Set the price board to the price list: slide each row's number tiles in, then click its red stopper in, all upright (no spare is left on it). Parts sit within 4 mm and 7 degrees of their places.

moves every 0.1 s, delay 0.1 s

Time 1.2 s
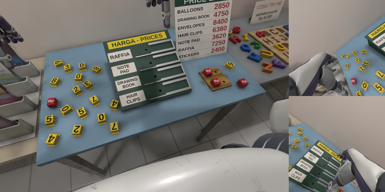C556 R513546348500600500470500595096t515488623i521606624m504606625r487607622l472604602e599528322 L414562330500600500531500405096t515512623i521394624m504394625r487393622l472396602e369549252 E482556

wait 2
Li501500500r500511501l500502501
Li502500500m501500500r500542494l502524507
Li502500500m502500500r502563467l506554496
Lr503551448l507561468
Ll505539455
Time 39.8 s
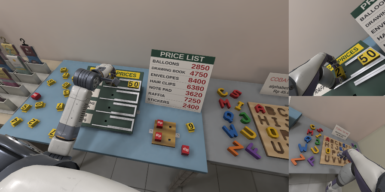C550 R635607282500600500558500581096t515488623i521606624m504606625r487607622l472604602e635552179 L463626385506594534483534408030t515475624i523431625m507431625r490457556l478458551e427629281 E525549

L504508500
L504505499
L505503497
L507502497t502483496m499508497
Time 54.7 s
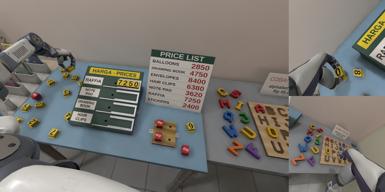C550 R635607282500600500558500581096t515488623i521606624m504606625r487607622l472604602e635552179 L399626416500600500456500410029t515475624i524431625m506431625r490460559l479460553e393567315 E525549

L544487470505497499500t501486497i499507499r499499499
L539493459507495498500t501487497m500506498r499499499l500499499
L540496454508493497500t501485497m500507498
L541498452508493497500t501486497r500499499
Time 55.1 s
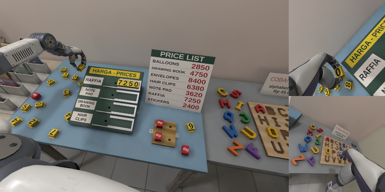C549 R636607282500600500558500581096t515488623i521606624m504606625r487607622l472604602e635552179 L418620407500600506459505409030t515476624i523431626m506431625r490458557l478459552e384559306 E525549

L540499453508493496500
L538500454509493496500t501488497m500506498r500499499
L538502455509493496500t501489497i500506498m500505498
L542505454509492496500t501490498
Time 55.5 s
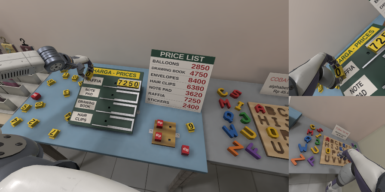C549 R635607282500600500558500581096t515488623i521606624m504606625r487607622l472604602e635552179 L435620386503598520470520407030t515476624i523431626m506431625r490457556l478458551e376548293 E525549

L544510458509492495500t501488498
L546517468508494496500t501484496i499507498m500507498
L542523479506496497500t502480494i499509498m500508497
L529523492503498498500
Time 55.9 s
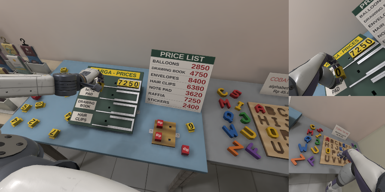C549 R635607282500600500558500581096t515488623i521606624m504606625r487607622l472604602e635552179 L451624371505595531480531407030t515476624i524431625m506431625r490457556l478458551e377551296 E525549

L516517500t502481495m499509497
L505509502
L501502500500500500500
hold
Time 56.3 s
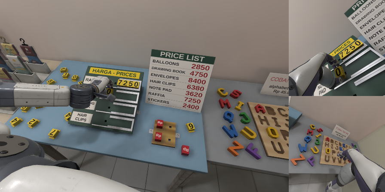C550 R635607282500600500558500581096t515488623i521606624m504606625r487607622l472604602e635552179 L459631369506594533482534408029t515475624i524431625m506431625r490457556l478458551e381560301 E525549

hold
L502504501500499500500t502483496m500509498
L503508501
L504509501
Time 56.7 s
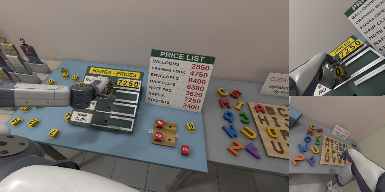C549 R635607282500600500558500581096t515488623i521606624m504606625r487607622l472604602e635552179 L459631369506594534483534408030t515475624i524431625m506431625r490457556l478458551e381560302 E525549

L503508500t501483496m500508497
L504505499t501484496i499508498m499507497
L505503497t501485497i499507499m499506498
L507501497t501486497e504502505
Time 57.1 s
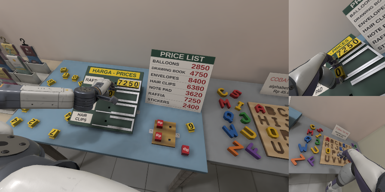C550 R635607282500600500558500581096t515488623i521606624m504606625r487607622l472604602e635552179 L461634369506594534483534408030t515476624i524431625m506431625r490457556l478458551e383563303 E525549

L509501498t501485496
L513501498t501487497i499508498
L517500498t501488497
L523500497i499507498
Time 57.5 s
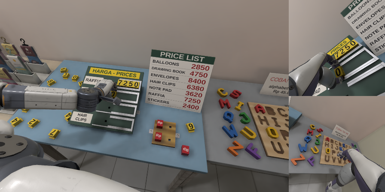C549 R636607282500600500558500581096t515488623i521606624m504606625r487607622l472604602e635552179 L465635368506594534483534408030t515475624i524431626m506430625r490457556l478458551e385566306 E525549

L528500496m500506498
L533501494t501487497
L535500494t502485497i499507499m500507498
L534500494t502484496i499508498e524519519
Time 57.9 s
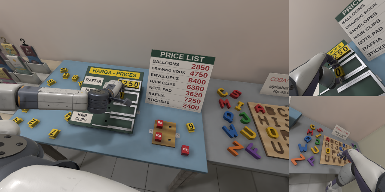C549 R635607282500600500558500581096t515488623i521606624m504606625r487607622l472604602e635552179 L475635366506594534483534408030t515476624i524431625m506431625r490457556l478458551e390572311 E525549

L532500495t502483496i499509498m500508498
L526501496t501484496
L519501497t501488497i500506498m500506498
L510501498t500496499i500502499m500502499
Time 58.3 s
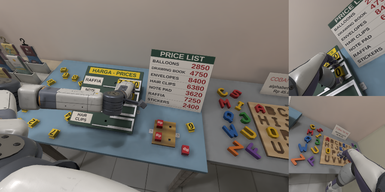C550 R635607282500600500558500581096t515488623i521606624m504606625r487607622l472604602e635552179 L489634364506594534483534408030t515476624i523431625m506431625r490457556l478458551e401580318 E525549

Lt500501500i500499500m500499500
L501500500t500503500i500497500m500497500
Li500497500m500497500
hold
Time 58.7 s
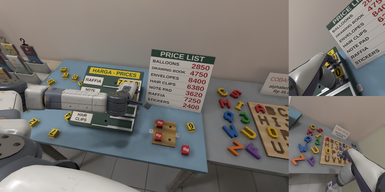C549 R636607282500600500558500581096t515488623i521606624m504606625r487607622l472604602e635552179 L491634364506594534483534407033t515478624i524429625m506429625r490457556l478458551e402580318 E525549

L500499500r500501502l500501502
L498492498r500501504l501502503
L494482495t500501500r500503505l501502505
L484469496496500501500r500501506l500501503
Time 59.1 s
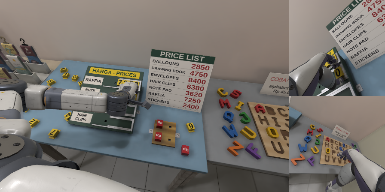C550 R635607282500600500558500581096t515488623i521606624m504606625r487607622l472604602e635552179 L490632363506594533483534407037t515479624i524427625m506427625r490458559l478460553e400579318 E525549

L472460498491500502500r500500504l500500502
L460457503485500503500r500500504l500500502
L453459506481500503500r500500502
L451465509482500502500r500500502
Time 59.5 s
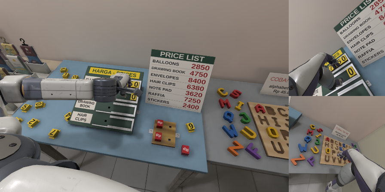C549 R635607282500600500558500581096t515488623i521606624m504606625r487607622l472604602e635552179 L478617363503598519482520404037t515480624i524427625m506427625r490460564l478461557e389563311 E525549

L454472509485501502500l501500502
L465484507490501501500r500500501
L477494504494500501500
L489500501
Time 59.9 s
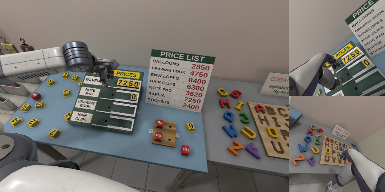C549 R636607282500600500558500581096t515488623i521606624m504606625r487607622l472604602e635552179 L461607365500600501481501402038t515480624i524427625m506427625r490459566l479461559e381555302 E525549

L496501501
L500501500
hold
hold
hold
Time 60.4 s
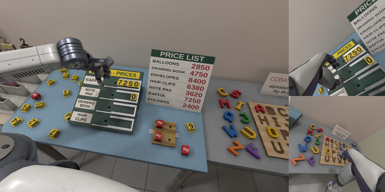C549 R635607282500600500558500581096t515488623i521606624m504606625r487607622l472604602e635552179 L459608365500600500482500402038t515480624i524427625m506427625r490459566l479461559e381554302 E525549

Ri501500500r500492501l500499501
Ri502500500m501500500r500462496l502480507
Ri502500500m502500500r502437471l505448498
Rm502500500r502447450l507438471
Rr502474452l505459452
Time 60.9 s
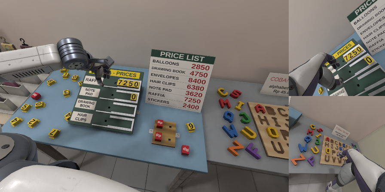C550 R635607282500600500558500581096t515488623i523606624m506606625r489544594l477552600e635552179 L459608365500600500482500402038t515480624i524427625m506427625r490459566l479461559e381554302 E525549

Rr501496473l502486462
Rl500500483
hold
Rr500500499l500501498
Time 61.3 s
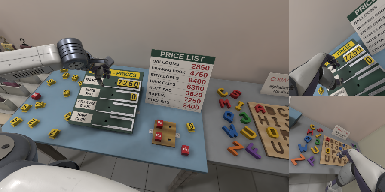C550 R635607282500600500558500581096t515488623i523606624m506606625r490540567l478538561e635552179 L459608365500600500482500402038t515480624i524427625m506427625r490459566l479461559e381554302 E525549

R498501501501500501500r500500499l501501499
R494501503502500504500l501501499
R490502505503500506500
R486503507504500509500l500500499
R482504508506499512500
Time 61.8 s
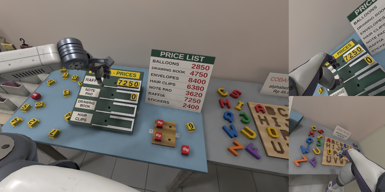C549 R633607283496600503558500581096t515488623i523606624m506606625r490540566l479539560e635552179 L459608365500600500482500402038t515480624i524427625m506427625r490459566l479461559e381554302 E525549

R478503510507500515500
R475501511508501517500
R472498513510501520500
R470496515511502523500
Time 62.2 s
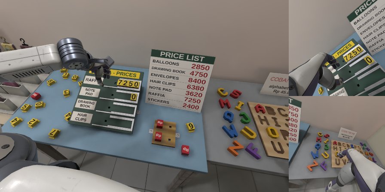C549 R624608287477597512558504582096t515488623i523606624m506606625r490540566l479539560e635553179 L459608365500600500482500402038t515480624i524427625m506427625r490459566l479461559e381554302 E525549

R469492516512504526500
R470488516512506528500
R472483516513507531500
R476479517514509533500
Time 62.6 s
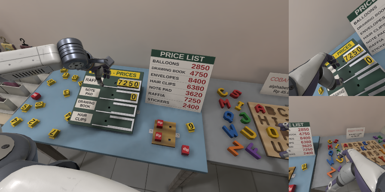C550 R609604295443576531560513579096t515488623i523606624m506606625r490540566l479539559e635553179 L459608365500600500482500402038t515480624i524427625m506427625r490459566l479461559e381554302 E525549

R482475517514511535500
R489471517514514537500
R498467517514518542500
R507465515512521549500
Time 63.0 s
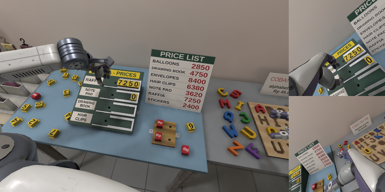C550 R602593302423539551562525574096t515488623i523606624m506606625r490540566l479539559e635553179 L459608365500600500482500402038t515480624i524427625m506427625r490459566l479461559e381554302 E525549

R515468512508523556500
R520474508504522559500
R520483504501519558500
R520489502500517558500e500503501
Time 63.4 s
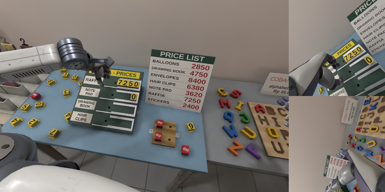C549 R607578308439476576551561560096t515488623i523606624m506606625r490540566l479539559e635554179 L459608365500600500482500402038t515480624i524427625m506427625r490459566l479461559e381554302 E525549

R519494502500515558500e500503503
R519497503501514559500e501504505
R519497506503513561500
R518497509505513565500
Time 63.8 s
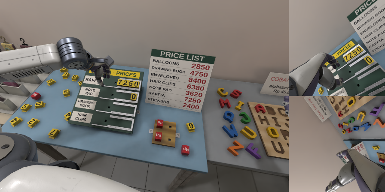C549 R617573310492445583501583555096t515488623i523606624m506606625r490540566l479539559e635555180 L459607365500600500482500402038t515480624i524427625m506427625r490459566l479461559e381554302 E525549

R516498512507513568500
R513501514509513572500e503518519
R510505514509513574500e497546514
R508512511510514578500e494552513
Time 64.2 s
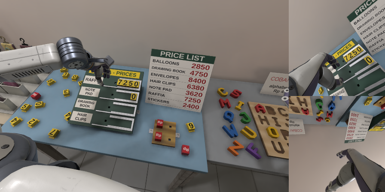C550 R626573314554460574446550567096t515488623i523606624m506606625r490540566l479539559e637559186 L459607365500600500482500402038t515480624i524427625m506427625r490459566l479461559e381554302 E525549

R508517507511517586500e492553513
R507521503511520588500e490550512
R506520498508520571500e490538510
R510517493505521556500e490532508
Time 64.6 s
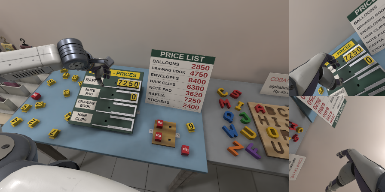C550 R630582316577527558447476582096t515488623i523606624m506606625r490540566l479539559e634577191 L459608365500600500482500402038t515480624i524427625m506427625r490459566l479461559e381554302 E525549

R517517486501523544500e489530505
R520518480497523535500e488528504
R519519475494521529500e487525502
R515521473492519526500e487524501
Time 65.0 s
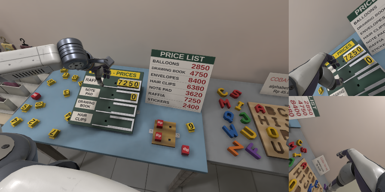C550 R636592309555576535507454589096t515488623i523606624m506606625r490540566l479539559e629592194 L459608365500600500482500402038t515480624i524427625m506427625r490459566l479461559e381554302 E525549

R511521472492516524500e487522500
R506520472492514522500e488520500
R503519472492513521500e489517500
R500517474492511519500e489515500
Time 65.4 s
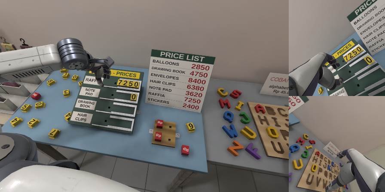C550 R639601296531594516539472587096t515488623i523606624m506606625r490540566l479539559e624600193 L459608365500600500482500402038t515480624i524427625m506427625r490459566l479461559e381554302 E525549

R498515476492509517500e491512499
R497513478493507514500e491510499
R497510481495505512500e492509499
R497508485496504510500e494508499
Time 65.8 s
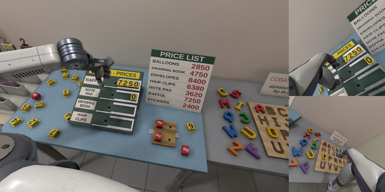C550 R637607287512599505553489584096t515488623i523606624m506606625r490540566l479539559e620604193 L459608365500600500482500402038t515480624i524427625m506427625r490459566l479461559e381554302 E525549

R497506489496503507500e496505500
R498504492497502505500
R499502496
hold
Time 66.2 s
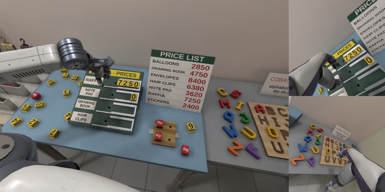C550 R636610282500600500558500582096t515488623i523606624m506606625r490540566l479539559e618606192 L459608365500600500482500402038t515480624i524427625m506427625r490459566l479461559e381554302 E525549

hold
R500498500 L500498500
R500493500e500493501 L500493500e500492500
R500484500e500484500 L500484500e500483500
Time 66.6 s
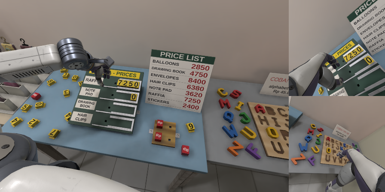C550 R635610282500600500558500582096t515488623i523606624m506606625r490540566l479539559e618606192 L459607365500600500482500402038t515480624i524427625m506427625r490459566l479461559e381554302 E525549

R500477500e501477501 L500476500e500477499
R500474500e502476502 L500474499e500478499
R500474500e502477502 L500474500e500478499
R500479500e500479500 L500480500e500479500
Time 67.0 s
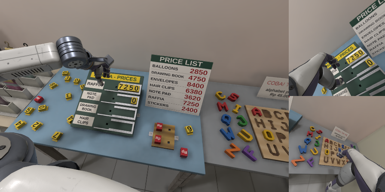C549 R636608282500600500558500582096t515488623i523606624m506606625r490540566l479539559e619606193 L460606365500600500482500402038t515480624i524427625m506427625r490459566l479461559e381554302 E525549

R500488500e497484498 L500488501e500482500
hold
hold
L500500500
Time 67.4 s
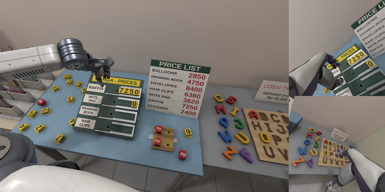C549 R636610282500600500558500582096t515488623i523606624m506606625r490540566l479539559e618606192 L459608365500600500482500402038t515480624i524427625m506427625r490459566l479461559e381554302 E525549

hold
hold
R500491500
R500482500
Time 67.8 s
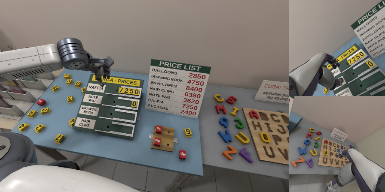C549 R636609282500600500558500582096t515488623i523606624m506606625r490540566l479539559e619606193 L459608365500600500482500402038t515480624i524427625m506427625r490459566l479461559e381554302 E525549

R500469500
R500463500e519477511
R500470500e518475506
R500484500e512482499
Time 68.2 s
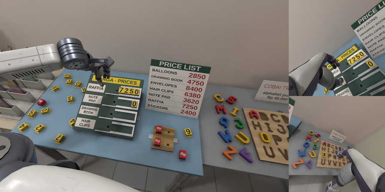C550 R636597282501600500558500582096t515488623i523606624m506606625r490540566l479539559e623601196 L459608365500600500482500402038t515480624i524427625m506427625r490459566l479461559e381554302 E525549

R500494499e505492498
Re502496499
hold
hold
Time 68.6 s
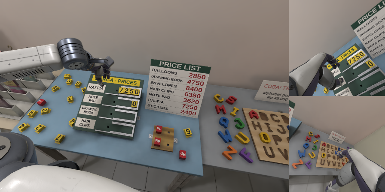C549 R635595282500600500558500582096t515488623i523606624m506606625r490540566l479539559e627596196 L459608365500600500482500402038t515480624i524427625m506427625r490459566l479461559e381554302 E525549

hold
B499504503
B497512508
B494521515
B492530521
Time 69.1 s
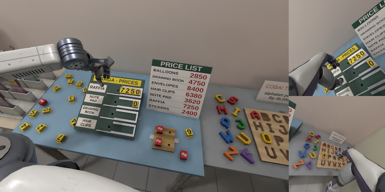C549 R635595282500600500558500582096t515488623i523606624m506606625r490540566l479539559e625596196 L459607365499600500482500402038t515480624i524427625m506427625r490459566l479461559e380554302 E525549

B492538526
B490545531
B489552536
B490558539
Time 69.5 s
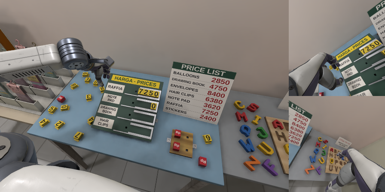C550 R635595281500600500558500582096t515488623i523606624m506606625r490540566l479539559e626596195 L459608365500600500482500402038t515480624i524427625m506427625r490459566l479461559e381554302 E525549

B491563542
R498499501 B493567545
B495569546
B496570547
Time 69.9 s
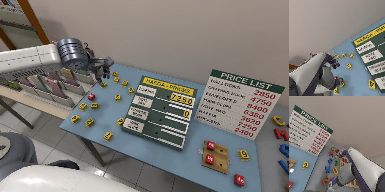C549 R635595282500600500558500582096t515488623i523606624m506606625r490540566l479539559e626596196 L459608365500600500482500402038t515480624i524427625m506427625r490459566l479461559e381554302 E525549

B499570547
B502568545
B504565543
B506560540
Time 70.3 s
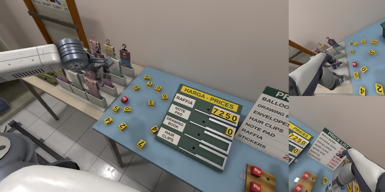C550 R636595282500600500558500582096t515488623i523606624m506606625r490540566l479539559e624596199 L459608365500600500482500402038t515480624i524427625m506427625r490459566l479461559e377554302 E525549

B507555538
B507548533
B507541529
B507534524
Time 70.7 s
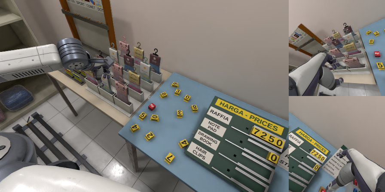C550 R636595281501600500558500582096t515488623i523606624m506606625r490540566l479539559e627596195 L460608365500600500482500402038t515480624i524427625m506427625r490459566l479461559e382554301 E525549

B506526518
B505517511
B502508505
hold
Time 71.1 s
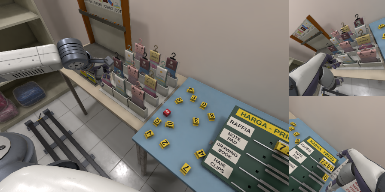C550 R636594281501600500558500582096t515488623i523606624m506606625r490540566l479539559e628596195 L460608365500600500482500402038t515480624i524427625m506427625r490459566l479461559e382554301 E525549

hold
hold
hold
hold
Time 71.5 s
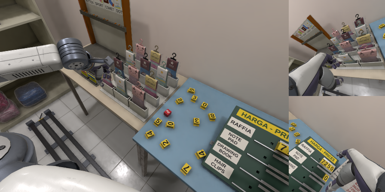C549 R635595282500600500558500582096t515488623i523606624m506606625r490540566l479539559e626596196 L459607366500600500482500402038t515480624i524427625m506427625r490459566l479461559e381554302 E525549

hold
hold
hold
hold
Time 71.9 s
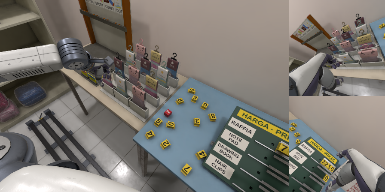C550 R636595282500600500558500582096t515488623i523606624m506606625r490540566l479539559e627596195 L459608365500600500482500402038t515480624i524427625m506427625r490459566l479461559e381554302 E525549

hold
E497500
E479500
E449500
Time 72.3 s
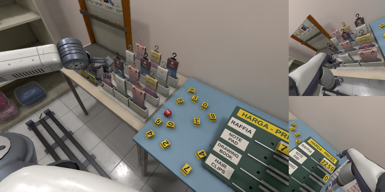C550 R635595282500600500558500582096t515488623i523606624m506606625r490540566l479539559e627596196 L459608365500600500482500402038t515480624i524427625m506427625r490459566l479461559e381554301 E525549

E415500
E386500
E368501
E363501
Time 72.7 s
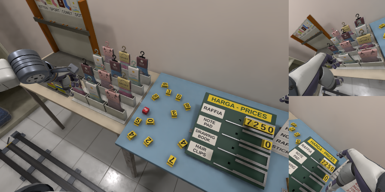C550 R608595326500600500525500597096t515488623i523606624m506606625r490540566l479539559e630596242 L413608341500600500518500402038t515480624i524427625m506427625r490459566l479461559e363554253 E504549

E374501
E398500
E433500
hold
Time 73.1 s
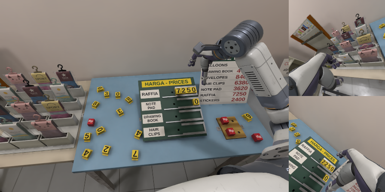C550 R546595365500600500473500596096t515488623i523606624m506606625r490540566l479539559e607596304 L369608282500600500565500424038t515480624i524427625m506427625r490459566l479461559e369554181 E474549

hold
hold
hold
hold
